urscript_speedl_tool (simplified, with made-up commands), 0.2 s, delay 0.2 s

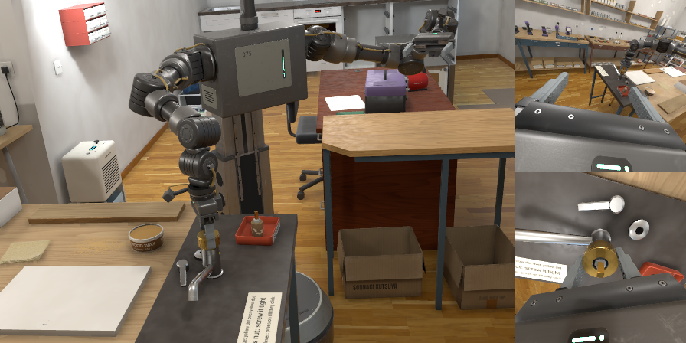R -183 692 1280, 0 100 0, -31 0 95, 55. L 490 349 1740, -55 17 -82, -83 4 56, 110. Base. Camera 800, -3 37 93, 100 8 0

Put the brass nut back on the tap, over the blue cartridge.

right: speedl(in_tool([0.000, 0.000, 0.000, 0.00, 0.00, 2.03]), a=5)
right: rq_move(151)
left: speedl(in_tool([0.000, 0.000, 0.000, 0.00, 0.00, 0.00]), a=5)
left: rq_move(0)
set_base([0.000, 0.000, 0.00])
